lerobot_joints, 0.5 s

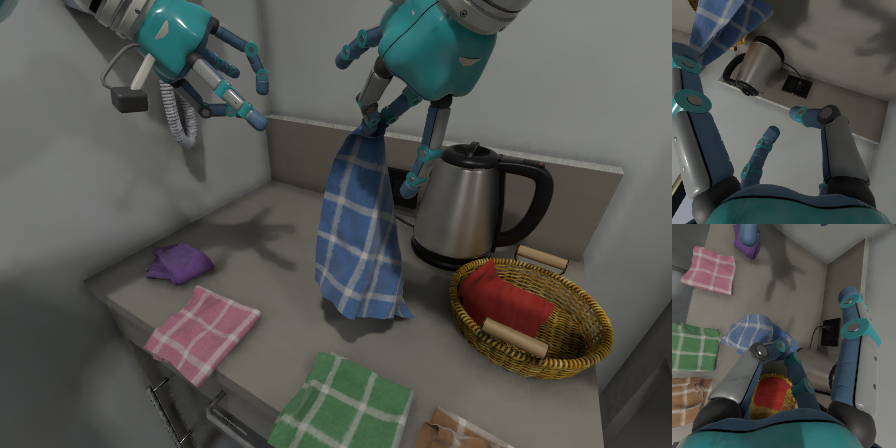R joints 61 14 -49 100 -138 78 -62, 480 85 428, 43 51 -74, 77 -64 0, 0, tips 0 -3 124, 75 0 122, 0 6 128, -75 0 122. L joints 30 45 -10 111 64 -75 -18, 528 250 433, 55 -51 -67, -34 59 -73, 20, tips 0 17 122, 95 0 109, 0 -16 122, -93 0 111. Torso joints 520. Base. Head 17 32. Camera 162 27 507, 81 25 -52, 30 -95 0
{"right_j1.pos": 60.9, "right_j2.pos": 14.5, "right_j3.pos": -48.5, "right_j4.pos": 99.7, "right_j5.pos": -138.2, "right_j6.pos": 77.9, "right_j7.pos": -61.9, "right_grip.pos": 0, "right_thumb_x.pos": 0.0, "right_thumb_y.pos": -2.5, "right_thumb_z.pos": 123.9, "right_index_x.pos": 75.3, "right_index_y.pos": 0.0, "right_index_z.pos": 122.0, "right_middle_x.pos": 0.0, "right_middle_y.pos": 5.8, "right_middle_z.pos": 127.6, "right_ring_x.pos": -75.1, "right_ring_y.pos": 0.0, "right_ring_z.pos": 121.7, "left_j1.pos": 29.5, "left_j2.pos": 44.6, "left_j3.pos": -9.6, "left_j4.pos": 111.0, "left_j5.pos": 64.1, "left_j6.pos": -75.1, "left_j7.pos": -18.2, "left_grip.pos": 16, "left_thumb_x.pos": 0.0, "left_thumb_y.pos": 17.2, "left_thumb_z.pos": 122.2, "left_index_x.pos": 95.3, "left_index_y.pos": 0.0, "left_index_z.pos": 108.9, "left_middle_x.pos": 0.0, "left_middle_y.pos": -16.2, "left_middle_z.pos": 121.6, "left_ring_x.pos": -93.3, "left_ring_y.pos": 0.0, "left_ring_z.pos": 111.1, "t1.pos": 520.5, "forward.pos": 0.0, "left.pos": 0.0, "turn_left.pos": 0.0, "pan.pos": 17.3, "tilt.pos": 31.5}

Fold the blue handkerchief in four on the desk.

{"right_j1.pos": 64.3, "right_j2.pos": 13.2, "right_j3.pos": -47.5, "right_j4.pos": 97.8, "right_j5.pos": -135.7, "right_j6.pos": 81.8, "right_j7.pos": -60.5, "right_grip.pos": 0, "right_thumb_x.pos": 0.0, "right_thumb_y.pos": 15.5, "right_thumb_z.pos": 111.3, "right_index_x.pos": 75.2, "right_index_y.pos": 0.0, "right_index_z.pos": 121.8, "right_middle_x.pos": 0.0, "right_middle_y.pos": -26.2, "right_middle_z.pos": 106.4, "right_ring_x.pos": -76.0, "right_ring_y.pos": 0.0, "right_ring_z.pos": 121.7, "left_j1.pos": 24.6, "left_j2.pos": 44.3, "left_j3.pos": -2.4, "left_j4.pos": 106.1, "left_j5.pos": 75.9, "left_j6.pos": -76.1, "left_j7.pos": -14.3, "left_grip.pos": 20, "left_thumb_x.pos": 0.0, "left_thumb_y.pos": 19.6, "left_thumb_z.pos": 123.1, "left_index_x.pos": 96.6, "left_index_y.pos": 0.0, "left_index_z.pos": 107.9, "left_middle_x.pos": 0.0, "left_middle_y.pos": -19.4, "left_middle_z.pos": 123.3, "left_ring_x.pos": -96.1, "left_ring_y.pos": 0.0, "left_ring_z.pos": 107.6, "t1.pos": 520.5, "forward.pos": 0.0, "left.pos": 0.0, "turn_left.pos": 0.0, "pan.pos": 17.3, "tilt.pos": 31.5}
